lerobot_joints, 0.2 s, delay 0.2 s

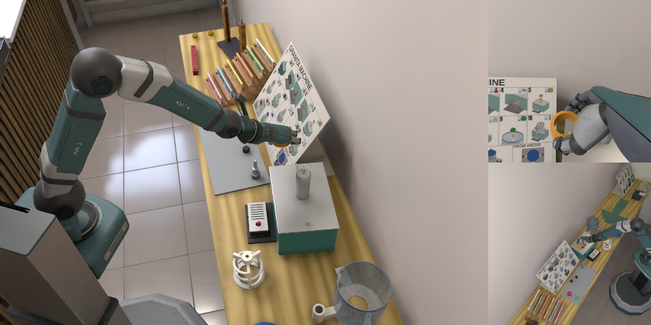R joints 47 26 114 -10 51, 500 -424 1060, 59 5 -80, 8 -100 0, 52, tips 15 15 124, 24 81 126, 6 83 125. Torso joints 692. Base. Camera -386 -654 1954, 63 25 -74, 31 -95 -6
{"j1.pos": 47.3, "j2.pos": 25.5, "j3.pos": 114.3, "j4.pos": -9.7, "j5.pos": 50.9, "grip.pos": 54, "thumb_x.pos": 14.9, "thumb_y.pos": 15.0, "thumb_z.pos": 124.1, "index_x.pos": 24.1, "index_y.pos": 80.6, "index_z.pos": 125.5, "middle_x.pos": 6.4, "middle_y.pos": 82.6, "middle_z.pos": 124.6, "t1.pos": 692.2, "forward.pos": 0.0, "left.pos": 0.0, "turn_left.pos": 0.0}

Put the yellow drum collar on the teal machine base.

{"j1.pos": 57.9, "j2.pos": 22.1, "j3.pos": 112.6, "j4.pos": -4.3, "j5.pos": 50.6, "grip.pos": 38, "thumb_x.pos": 16.7, "thumb_y.pos": 27.0, "thumb_z.pos": 122.5, "index_x.pos": 23.1, "index_y.pos": 71.0, "index_z.pos": 124.7, "middle_x.pos": 6.4, "middle_y.pos": 80.4, "middle_z.pos": 124.1, "t1.pos": 692.2, "forward.pos": 0.0, "left.pos": 0.0, "turn_left.pos": 0.0}
